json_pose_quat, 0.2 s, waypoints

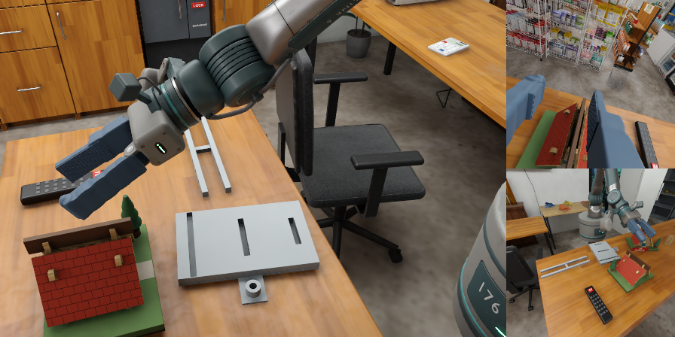R 768 -202 239, 89 -2 -46, -1 -100 2, 60. Base. Camera 689 296 608, -24 -74 -63, -95 31 0
{"arm": {"position": [0.768, -0.202, 0.239], "rotation": [0.013, 0.854, 0.001, 0.520], "gripper": 0.060}, "base": [0.000, 0.000, 0.000]}

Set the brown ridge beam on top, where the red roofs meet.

{"done": true}
